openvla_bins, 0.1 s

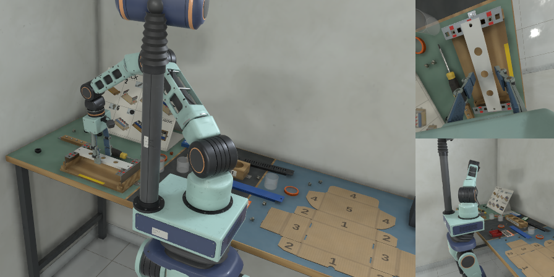R -415 64 1739, 1 86 51, -43 46 -78, 56. Base. Camera 962, 9 -89 -45

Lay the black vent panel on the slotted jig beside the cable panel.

128 127 128 128 128 128 104 128 128 128
